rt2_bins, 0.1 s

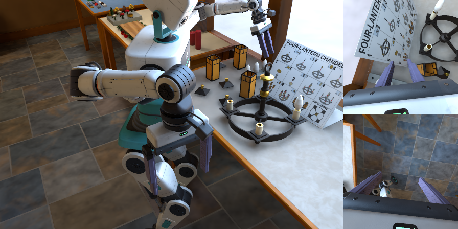R 237 -618 1144, 0 0 -100, -77 -64 0, 128. L 505 427 996, 37 -21 -91, -49 -87 0, 46. Base. Camera 349 -1116 1701, -19 79 -59, 98 20 -5

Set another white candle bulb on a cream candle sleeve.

0 128 128 128 128 128 128 0 128 128 128 128 128 127 164 129 128 133
